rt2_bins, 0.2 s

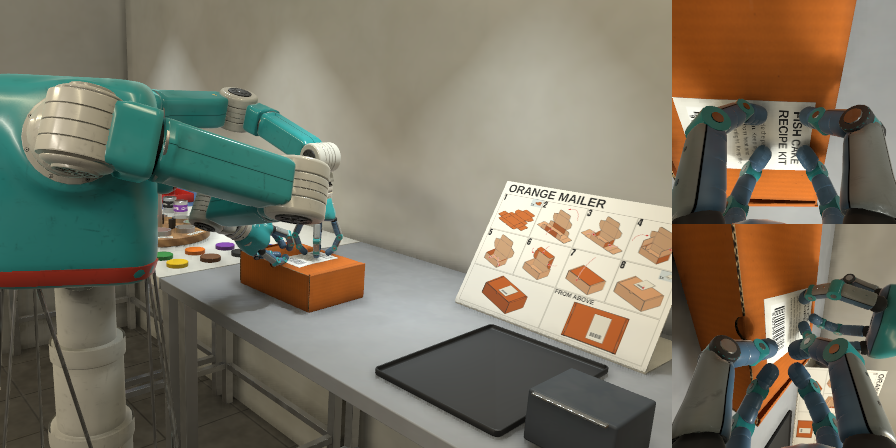R 380 147 111, 75 42 -51, 66 -45 60, 17, tips 0 -17 121, 14 0 121, 0 14 121, -16 0 121. L 472 210 91, 0 1 -100, 30 95 1, 38, tips 0 26 121, 28 0 122, 0 -25 121, -25 0 121. Base. Camera 131 -1082 448, 28 94 -21, 96 -28 4

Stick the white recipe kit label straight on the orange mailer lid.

0 135 104 140 121 139 128 199 128 128 128 128 128 128 128 128 128 128 128 128 128 128 128 128 128 128 160 128 128 128 128 128 128 128 128 128 128 128 128 128 128 128
